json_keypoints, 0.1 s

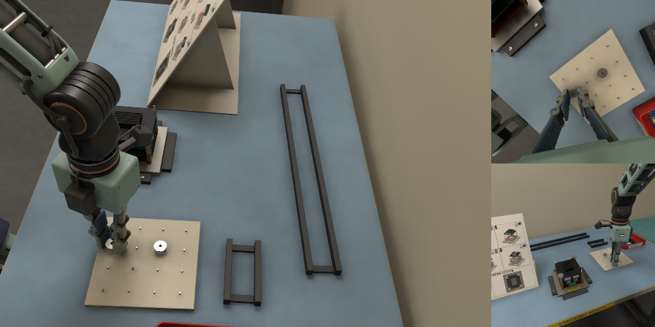R 429 -82 33, 0 0 -100, 93 -36 0, 17. Base. Camera 585 -499 675, 6 68 -73, 100 1 9
{"arm": {"points": [429.7, -81.8, 152.9, 412.2, -75.1, 32.9, 446.8, -88.6, 32.9]}, "base": [0.0, 0.0, 0.000]}

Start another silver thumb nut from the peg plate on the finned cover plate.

{"arm": {"points": [429.6, -81.8, 163.9, 415.8, -76.5, 43.9, 443.2, -87.1, 43.9]}, "base": [0.0, 0.1, 0.000]}
